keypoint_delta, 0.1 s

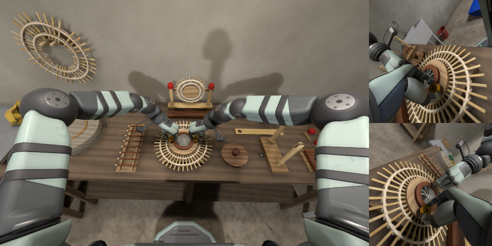R 50 569 376, 1 100 1, -99 0 16, 10, tips 14 23 104, 13 54 105, 6 37 55, -8 34 49. L -61 573 375, 0 100 -1, -96 0 29, 10, tips 11 -22 104, 14 -52 105, 6 -37 54, -8 -35 48. Base. Head 0 50. Camera 648, 0 77 63, 100 0 0

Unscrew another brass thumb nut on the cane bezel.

R499500499490500511510500489t500512497i502489497m500500499r500501499 L500499501508499486489500511t504488497i501508498m500499499r500499499 B500500500
